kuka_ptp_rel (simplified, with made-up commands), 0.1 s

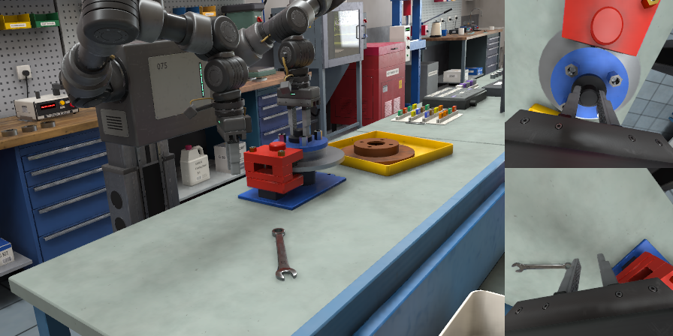R joints 117 23 -111 118 -70 18 130, 460 -160 142, -1 0 -100, -79 61 0, 32. L joints 122 21 -111 124 -66 19 -78, 429 146 155, 0 0 -100, -100 -1 0, 31. Torso joints 710. Base. Camera 1210 -950 459, -63 72 -29, 76 64 -7

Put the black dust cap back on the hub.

L: PTP_REL {A1 -0.08, A2 0.00, A3 -0.03, A4 0.26, A5 0.05, A6 -0.48, A7 -0.22}
L: GRIP(46.5)
